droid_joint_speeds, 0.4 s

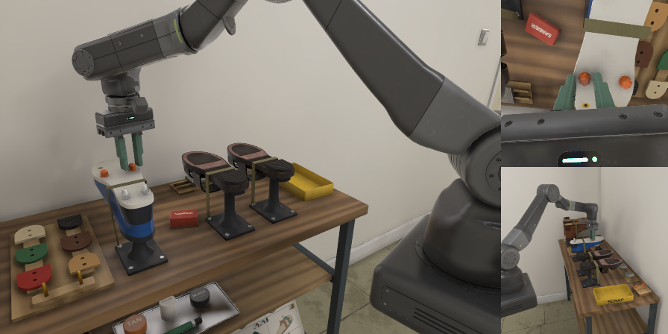R joints -28 60 46 0 74 28, 692 261 175, 0 0 -100, 1 100 0, 24. Torso joints 466. Base. Camera 7 589 452, 64 -67 -37, -72 -69 1

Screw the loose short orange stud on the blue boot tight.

[0.00, 0.00, 0.00, -0.01, 0.00, -2.09, 0.78, 0.000, 0.000, 0.000, 0.000]
